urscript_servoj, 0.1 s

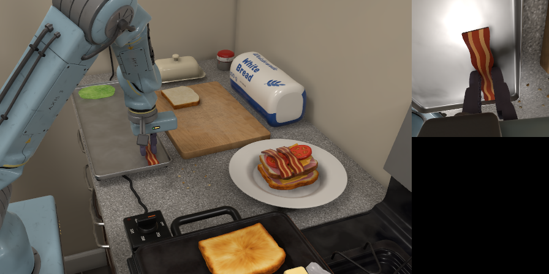R joints 10 34 53 124 -55 48 -30, 410 203 30, 1 1 -100, 100 -2 1, 14. Torso joints 525. Base. Camera 226 -695 626, 30 80 -52, 94 -35 1
servoj([0.1792, 0.5924, 0.9191, 2.1710, -0.9573, 0.8353, -0.5246])
rq_move(204)
set_torso([0.525])
set_base([0.000, 0.000, 0.0000])

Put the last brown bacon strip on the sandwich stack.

servoj([0.1900, 0.5812, 0.9325, 2.1674, -0.9448, 0.8483, -0.5422])
rq_move(207)
